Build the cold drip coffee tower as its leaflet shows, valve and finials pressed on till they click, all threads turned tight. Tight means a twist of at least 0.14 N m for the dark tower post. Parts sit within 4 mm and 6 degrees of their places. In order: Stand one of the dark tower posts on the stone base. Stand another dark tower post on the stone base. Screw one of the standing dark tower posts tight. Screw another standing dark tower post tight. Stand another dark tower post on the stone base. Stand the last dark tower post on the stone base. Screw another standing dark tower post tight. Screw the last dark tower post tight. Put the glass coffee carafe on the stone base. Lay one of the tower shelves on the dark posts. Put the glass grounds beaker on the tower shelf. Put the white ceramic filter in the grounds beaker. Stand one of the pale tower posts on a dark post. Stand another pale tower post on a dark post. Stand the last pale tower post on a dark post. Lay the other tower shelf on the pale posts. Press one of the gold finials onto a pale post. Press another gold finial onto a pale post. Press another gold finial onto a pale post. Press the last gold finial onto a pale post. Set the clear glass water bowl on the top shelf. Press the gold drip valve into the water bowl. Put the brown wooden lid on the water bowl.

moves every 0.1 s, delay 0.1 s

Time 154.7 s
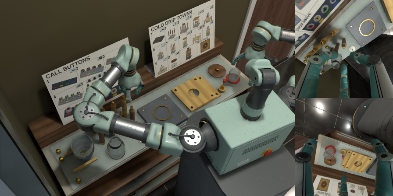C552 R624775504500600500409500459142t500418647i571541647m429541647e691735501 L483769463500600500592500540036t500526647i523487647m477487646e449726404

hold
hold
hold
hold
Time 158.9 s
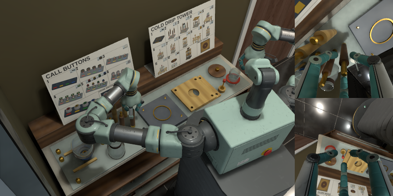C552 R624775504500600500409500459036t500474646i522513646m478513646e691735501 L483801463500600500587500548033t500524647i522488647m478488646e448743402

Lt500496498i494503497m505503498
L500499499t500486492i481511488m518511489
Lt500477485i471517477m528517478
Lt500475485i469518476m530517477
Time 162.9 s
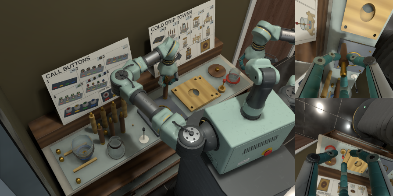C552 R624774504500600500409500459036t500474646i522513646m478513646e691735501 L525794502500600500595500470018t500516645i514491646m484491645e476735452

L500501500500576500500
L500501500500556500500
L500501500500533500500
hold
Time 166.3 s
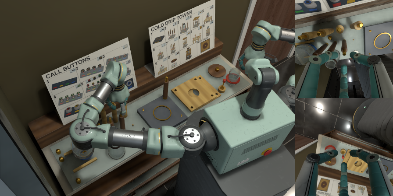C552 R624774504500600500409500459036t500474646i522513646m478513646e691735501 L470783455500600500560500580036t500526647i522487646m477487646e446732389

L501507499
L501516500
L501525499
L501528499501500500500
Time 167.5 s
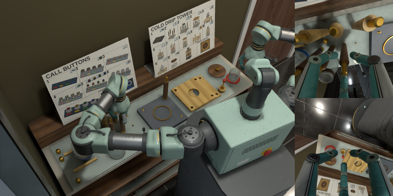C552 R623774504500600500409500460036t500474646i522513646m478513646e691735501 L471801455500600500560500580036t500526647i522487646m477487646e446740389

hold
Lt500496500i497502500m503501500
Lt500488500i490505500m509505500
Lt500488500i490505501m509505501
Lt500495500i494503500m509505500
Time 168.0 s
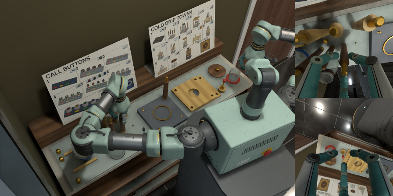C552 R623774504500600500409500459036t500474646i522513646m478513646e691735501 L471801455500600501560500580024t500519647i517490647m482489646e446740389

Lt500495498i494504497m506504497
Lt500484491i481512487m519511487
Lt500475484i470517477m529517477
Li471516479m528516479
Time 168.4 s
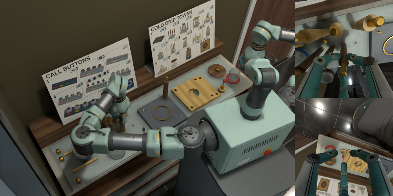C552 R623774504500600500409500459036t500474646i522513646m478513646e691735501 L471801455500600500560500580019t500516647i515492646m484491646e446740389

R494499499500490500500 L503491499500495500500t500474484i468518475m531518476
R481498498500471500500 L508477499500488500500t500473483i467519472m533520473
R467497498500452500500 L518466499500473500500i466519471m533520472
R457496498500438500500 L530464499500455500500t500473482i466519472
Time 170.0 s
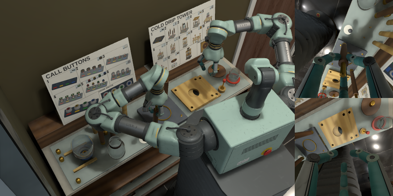C552 R574772503500600499598499479036t500474646i523513646m478513646e645719517 L512788454500600500400500496018t500515645i515492646m484490646e455751420

R451496498501427501500
R451496497500427500500
R451496498500427500500
R452497498500427500500 Lt500473483i466518472m534521472
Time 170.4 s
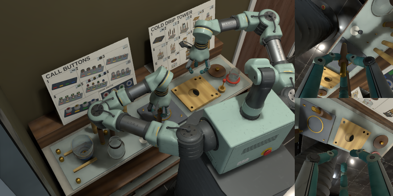C552 R558771503501600500583500556036t500474646i523513646m478513646e629713515 L515790454499600500402499478018t500515645i515492646m484490646e457752423

R452497498500427501500
R452497498500427501500
R452498498500427501500e454498485
R452500498500427501500
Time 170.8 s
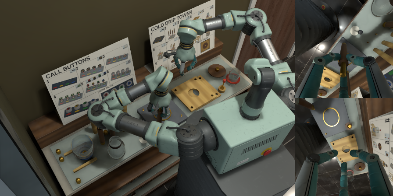C552 R542771502501600500518500598036t500474646i523513646m477513646e614709511 L515790454500600500402500478018t500515646i514491646m484490646e457752423

R456505498500432501500
R461511498500439501500
R472512498500454501500
R484509499
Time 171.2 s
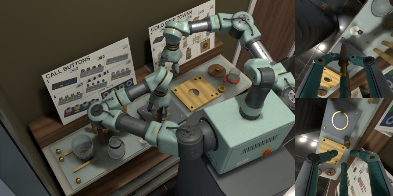C552 R528773502500600499447501585036t500474646i523513646m477513646e600709506 L515790453500600500402500478018t500515646i514491646m484490646e457752423

hold
R499500500501496501500
hold
hold
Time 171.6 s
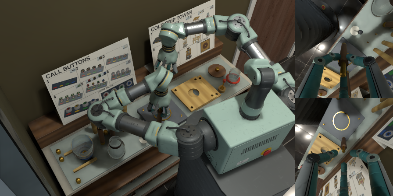C552 R525775502500600500434500575036t500474646i523513646m477513646e596710504 L515790454500600500402500478018t500515646i514491646m484490646e457752424

R502498499500500500500
hold
R502504499 L502500500
R502512499 L503502499
R502522499 L504505499
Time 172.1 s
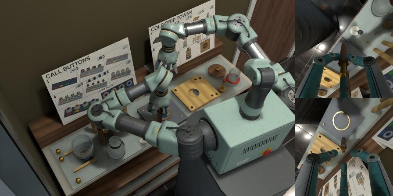C552 R525775502500600500434500575036t500474646i523513646m477513646e595710504 L515790454500600500402500478018t500515646i514491646m484490646e457752424

R502527499 L504507499
R502529499 L503508500
R502529499 L502508500
R502529499 L501506499
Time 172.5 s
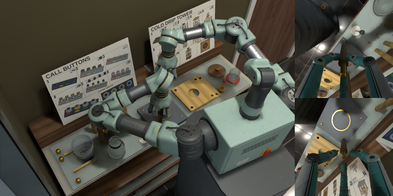C552 R525784502500600500434500575036t500474646i523513646m477513646e595715506 L516793453500600499402500478018t500515646i514491646m484490646e457754424

R502528499 L501503499
R502522499 Lt500471481i467519472m534519472
R502513500
hold
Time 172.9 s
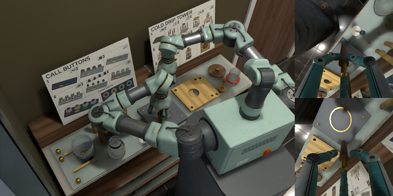C552 R525792502500600500434500575036t500474646i523513646m477513646e595721507 L516794453500600500402500478018t500516646i514492646m484491646e457755423

R501501500
hold
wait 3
R503498499
hold
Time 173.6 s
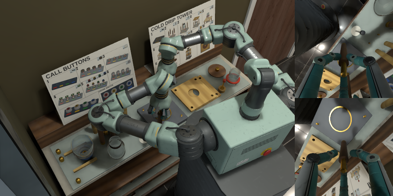C552 R525794502500600500434500575036t500474646i523513646m477513646e595722507 L516794453500600500402500478018t500516646i515492646m484491646e457755423

R503498500
hold
hold
Rt500508500i493496500m507496500 L501500499500524500500
R501499499500499500500t500512500i490494500m510494500 L500500499500548500500
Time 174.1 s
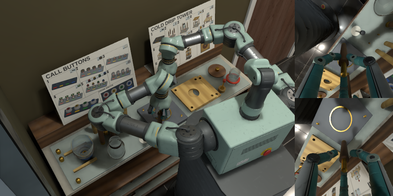C552 R525793502500600500434500575036t500474646i523513646m477513646e595722507 L516794453500600500402500478018t500516646i515492646m484491646e457755423

Rt500512500i490494500m510494500 L500500499500568500500t500472482i466518472m533520473
R501499499t500506497i491495496m508495496 L500500499500575500500
Rt500515491i479487486m519489487 L500500499500578500500
R501500500500504500500t500518488i475485481m523486482 L501500499500578500500
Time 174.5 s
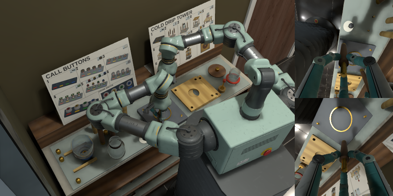C552 R525793502500600500433500574021t500482647i517510648m485509647e595722507 L515794453500600500407500536018t500516646i514492646m484491646e455749422

R502498500500524500500t500518490i476486483m522488485 L501500499500578500500
R502498499500548500500t500518490i476486483m522488485 L501500498500578500500
R502498499500566500500e500511502 L501500498500578500500
R502498499500575500500 L501500498500578500500
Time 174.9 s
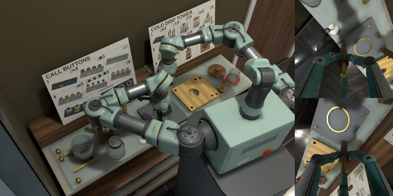C552 R525794502500600500449500586018t500483646i516509646m486508645e595722507 L515794454500600500466500594018t500516646i514492645m484491646e454742421

R502498500500577500500t500521488i472484480m525486482 L501500498500578500500
R502498500501578500500t500524485i470482476m528485478 L501500498500578500500
R501498500501578500500t500527483i467481473m531483475e499513501 L500500497500578501500
R501498500501579500500 L500500497500578501500
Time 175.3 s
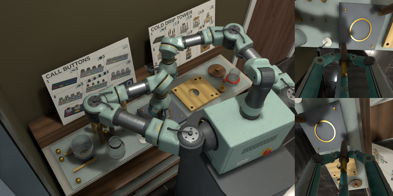C552 R525794502500600499529501596018t500483645i516509646m486508645e595726508 L516794454501600501549499587018t500516646i514492645m484492646e454736420

R501498500500579500500 L500500497500579501500
R502498501500579500500 L500500497500579501500
R502498501500579500500 L500500497500578501500
R502498501501578500500e499515501 L499500497500578501500
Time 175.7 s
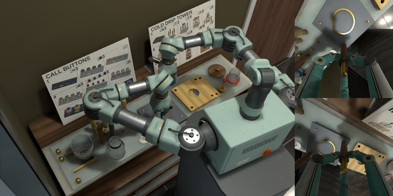C552 R525794502500600499592500540018t500483645i515509646m486508645e595730508 L516794454500600501598499520018t500517646i514493645m484492646e454730420

R502498501501578500500 L499500498499578501500
R502498501500578500500 L499500498499578501500
R502498501500579500500 L499500498500578501500
R503498501500579500500e500519500 L499500498500578501500
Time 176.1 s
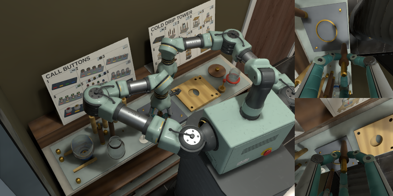C552 R525794502500600500590500457018t500483645i515509646m486507645e595735509 L516794454500600501579500439018t500516646i515493645m485492645e455725421

R503498500500579499500 L499500498500578501500
R503498500500579499500 L499500498500574501500
R503498500500579499500 L499500499500554501500
R503498500500579500500 L499500499500531501500
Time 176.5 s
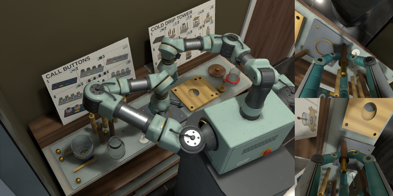C552 R525794502500600500526500404018t500483645i515509646m485507645e595740509 L516794453501600501506501400018t500516646i515492645m485491645e456720421

R503498500500578500500t500526484i469479473m532484475e498521497
R503498499500574500500
R503498499500554500500
R503498499500532499500
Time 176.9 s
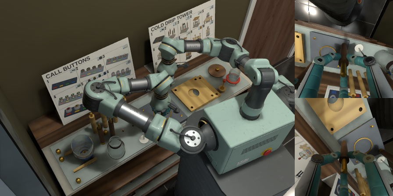C552 R525794502500600500445500417018t500483645i515509646m486508645e595746508 L516794453500600501479501402018t500516645i515492645m485491646e456718421

hold
hold
hold
hold
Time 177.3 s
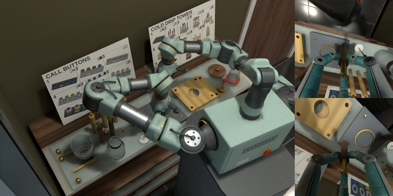C552 R525794502500600500424500435018t500484645i515510646m486508645e594748507 L516794453500600501478501402018t500516645i515492645m485491646e456718421

R502498499500499500500t500513493i482488489m518491490 Lt500485493i480510489m519511489
Rt500499500i499500500m501500500 Lt500499500i499500500m501500500
Rt500499500i501501500m499501500 Lt500501500i501499500m499499500
R502498499t500498500i502501500m498501500 Lt500503500i502499500m498499500
Rt500497500i503501500m498501500 Lt500504499i502499499m497499499
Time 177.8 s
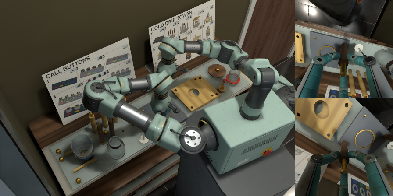C552 R525794502500600500424500436022t500482645i517511646m484509646e594748507 L516794453500600501479501402021t500517646i517491646m484489646e456718421

R502499499500495500500t500494500i505502500m496502500e500494501 L501500500500495500500t500507500i504497500m494498500
R502498499500476500500t500494501m495503500 L501499499500476500500i504496500
R502498499500453500500 L502499499500453500500t500504501i504497500
R502498499500435500500t500498501 L502498499500435500500i502498500
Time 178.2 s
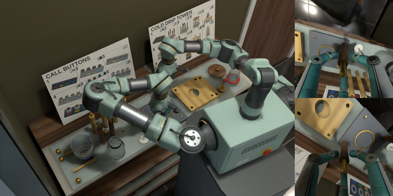C552 R525794502500600500428500431031t500476646i521513646m480512646e594746508 L515795453500600500485500401032t500524646i521488646m479488646e456719421

R501499500500426500500i501500500 L502499499500427500500t500502500
R501499500500423500500t500499500 L502499500500424500500t500501500
R501498500499422500500t500499500i501500500 L501499500500422500500
R502498499499422500500 L501499500500422500500
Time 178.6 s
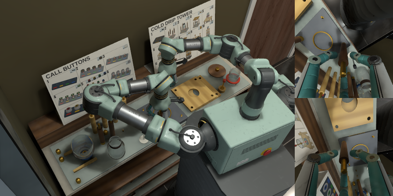C552 R525794502501600500495500400035t500474646i522513646m478513646e595740509 L515795453500600500556500417037t500526646i523486646m477487646e455723421

R502498499499422500500e501486500 L501498499500422500500
R501499499500422501500 L502499499500422500500
R501499499500422501500 L502499499500422500500
R501498499500422501500 L502499499500422500500
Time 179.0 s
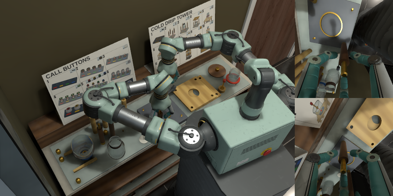C552 R525794502501600500572499431036t500474646i523513646m478513646e595735509 L515795453500600500599500488037t500526646i523486646m477487646e454729421

R502498499500422500500 L501498499500422500500
R502498500500422500500 L501498499500422500500
R501499499500422500500e498490498 L501499499500422500500
R501499499500422500500 L502499500500422500500
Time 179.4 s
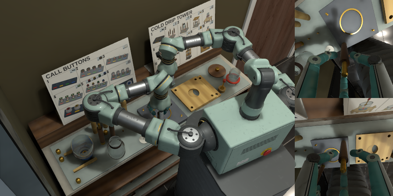C552 R525794502500600500600500509036t500474646i523513646m478513646e595729509 L515795453500600500574500567037t500526646i523486646m477487646e454735420

R501499499500422500500 L502499500500422500500
R502498500500422500500 L502499500500422500500
R502498500500422500500 L501499500500422500500
R502499500500422500500 L501499499500422500500
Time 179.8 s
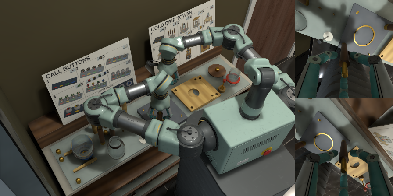C552 R525794502500600500558500581036t500474646i523513646m478513646e595726508 L515795453501600500497500600037t500526646i523486646m477487646e454741421

R501499499500421500500e498495498 L502499499500422500500
R501499499500421500500 L502499499500422500500
R501498499499425500500 L502499499500422500500
R502498500500446500500 L501499500499422500500
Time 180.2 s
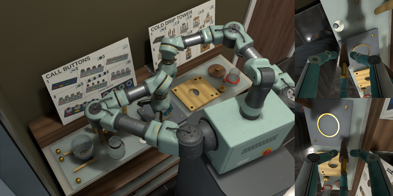C552 R525794502500600500476500597036t500474646i523513646m478513646e595723507 L515795453501600501423500563037t500526646i523486646m477487646e455748421

R502498500500469500500 L501499499499426500500
L501499499499446500500
L502499499500469500500
hold
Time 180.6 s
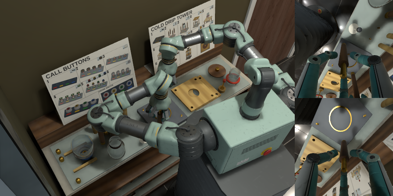C552 R525794502500600500434500575036t500474646i523513646m478513646e595721507 L515795453500600500401500489037t500526646i523486646m477487646e456755422

hold
R501499499 L501498500
hold
hold
hold
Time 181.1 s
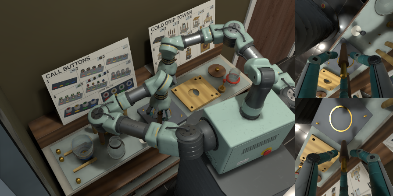C552 R525794502500600500434500575036t500474646i523513646m478513646e595721507 L515795453500600500403501478037t500526646i523486646m477487646e457756422

L502498500
hold
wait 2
Rt500504500i497498500m502499500 Lt500496500i497502500m503501500
Rt500512500i490494500m509495500 Lt500489500i491506500m509505500
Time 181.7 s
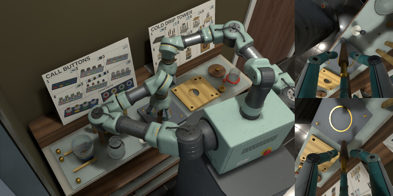C552 R525794502500600500434500575036t500474646i523513646m478513646e595721507 L516795453500600500402501478036t500526646i523486646m477487646e457756422

Lt500489500i490506500m509505500
Rt500505500i494496500m509495500 Lt500495500i495503500m504503500
Rt500499499i500500499m501499500 Lt500493496i490505495m510506495
R502499500500504500500t500513494i485491492m512493493 L501499499500503500500t500482490i478513485m523513485
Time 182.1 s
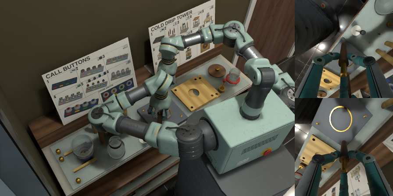C552 R525794502500600500434500575021t500481647i517510648m484509647e595721507 L516795453500600501402501478022t500518647i517491647m483490647e457756422

R502499499500524500500t500523488i473484482m524486483 L501499499500523500500t500480488i476514482m525514482
R502499499500547500500t500523488i473484482m524486483 L501498499500546501500i477514483
R501499499500566500500i473484481 L502498499500565501500i477513484
R501498500500574500500 L502498499500573501500t500482490m524513484
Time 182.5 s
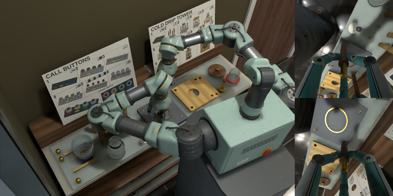C552 R525794502500600500458500591018t500483646i516509646m486509646e595722507 L515795453500600500400500506019t500516645i515491645m484491646e456754422

R501498500500577500500t500523487i471483480m525485482e501513502 L502498499500576500500t500481489i476515483m526514482
R502498500501578500500t500526485i469481477m528484479 L501498499500576500500t500478487i473516480m529516479
R502498500501578500500t500529483i466480473m531482475 L501498499500577500500t500475484i470518476m532517475
R502498500501579500500t500530481i465479471m533482473 L501498499500577500500t500474483i469518474m533518473
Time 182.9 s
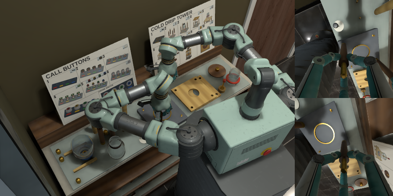C552 R525794502500600500539500592018t500483646i515509646m486508646e595725508 L516795454500600500437500578018t500516645i515491645m484492645e455747421

R502498500501579500500 L502498498500577500500
R502498501500579500500 L501498498500576500500
R502498501500578500500e501517502 L501497498500576501500
R502498501500578500500 L501497498500576501500
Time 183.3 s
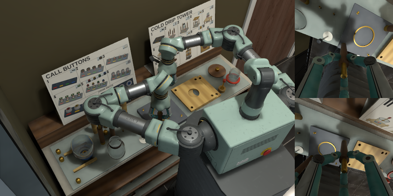C552 R525794502500600499595500530018t500483646i515509646m486508646e595728508 L516795454501600500516500599018t500516645i515491645m484492645e454740421

R503498501501578500500 L501497498500577501500
R503499500501579500500 L501498498500577500500i470518475m534516474
R503498500501579500500 L501498498500577500500
R503498500500579500500 L501498498500577500500
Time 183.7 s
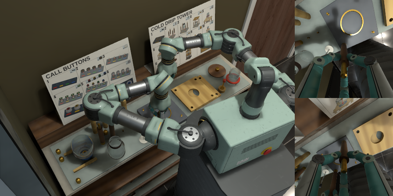C552 R525794502500600500585500448018t500483646i515509646m486508646e596733509 L516795454500600500584499553018t500517645i515492645m484492645e454733421

R503498500500579499500 L501497498500576501500
R503499500500578499500 L501497499500576501500
R503498500500578499500e498519498 L500497499501576501500
R503498500500578500500 L500498499500577500500
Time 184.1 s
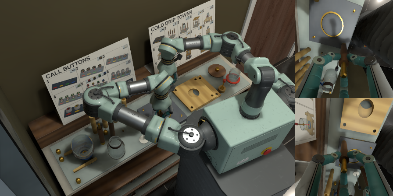C552 R525794502500600500516500401018t500484646i515510646m485508646e595738509 L516795453500600500596500473018t500516645i515492645m485492645e455728421

R503499499500579500500 L500498499500577500500
R503498499500575500500t500529482i466477471 L500497499500577501500
R503498499500555500500 L501497499501577501500i468518475m531518475
L501497499501573500500
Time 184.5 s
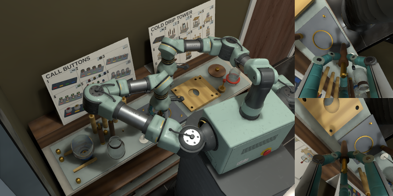C552 R525794502500600500437500422018t500484646i515510646m486509646e595744508 L516795453500600500543500410018t500516645i516492645m486491645e455723421

L501497500500553500500
R502498499500504500500 L501497500500531500500
hold
hold
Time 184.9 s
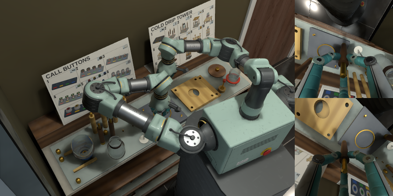C552 R525794502500600500424500435018t500484646i515510646m486509646e595745508 L516795453501600500489500401018t500516645i516492645m486491645e456719421

Lt500479488i472514481m526515481
Lt500483491i476512485m522513485
Rt500515492i481487488m519489488 Lt500491496i487507494m512507494
Rt500501500i499500500m501500500 L501498499500499501500t500499500i500501500m501500500
Rt500499500i501501500m499501500 L501498499t500501500i501500500m499499500
R502499499500499500500t500497500i502501500m498501500 Lt500502499i502499499m498499499
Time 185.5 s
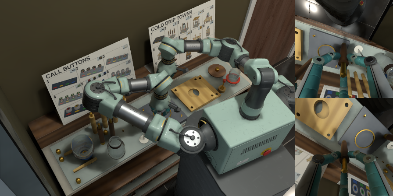C552 R525794502500600500424500436021t500483647i516511647m485510646e595745508 L515795453500600500487500401021t500518646i518491646m484490646e456719421

Rt500497499i502501499m498501499 Lt500503499i502499499m497499499
Rt500492500i506502500m494503500 Lt500505500i503497500m496498500
R502499499500487500500m493503500 L502499499500488500500t500506501i504497501m495498501
R502498499500464500500m495502500 L502499499500465500500i503497501m496498501
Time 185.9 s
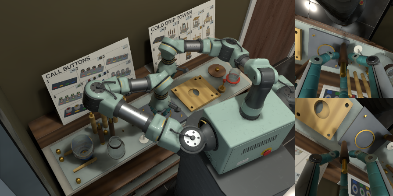C552 R525794502500600500424500435031t500477646i520512647m480512646e595745508 L515795453500600500488500401029t500522645i520489646m481489645e456719421

R502498499500443500500m498501500e500488501 L502499499500444500500t500503501
R501498499500429500500 L501499500500431500500
R501499499500424500500 L501499500500426500500
R501498500500422500500 L501499500500424500500
